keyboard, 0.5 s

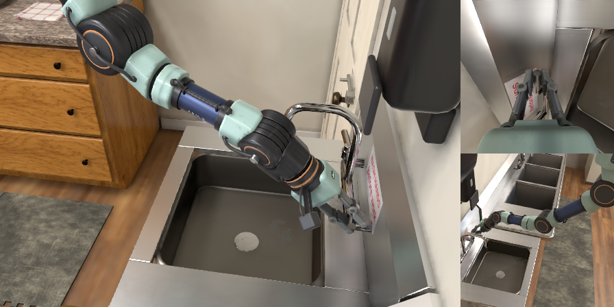R 221 568 511, 69 71 -11, -71 70 10, 15. Base. Camera 1572, 0 63 78, 100 0 0

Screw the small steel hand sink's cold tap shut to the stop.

> a7 r1 w1 i1 z27
